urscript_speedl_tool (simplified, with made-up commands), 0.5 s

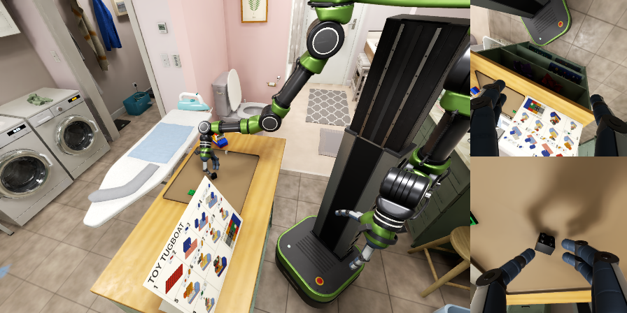R -175 825 857, 19 97 -16, 42 7 90, 41, tips 0 -30 146, 12 28 147, -12 29 146. L 299 614 325, -24 92 31, -6 31 -95, 126, tips 0 75 145, 12 -74 147, -12 -74 147. Base. Camera 880, -4 65 76, 100 6 0

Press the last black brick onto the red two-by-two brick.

right: speedl(in_tool([0.012, -0.005, 0.046, 0.07, 0.00, 0.26]), a=5)
right: rq_move(171)
right: set_thumb([0.000, 0.000, 0.000])
right: set_index([0.000, 0.000, 0.000])
right: set_middle([0.000, 0.000, 0.000])
left: speedl(in_tool([0.000, 0.000, 0.000, 0.00, 0.00, 0.00]), a=5)
left: rq_move(0)
left: set_thumb([0.000, 0.000, 0.000])
left: set_index([0.000, 0.000, 0.000])
left: set_middle([0.000, 0.000, 0.000])
set_base([0.000, 0.000, 0.000])
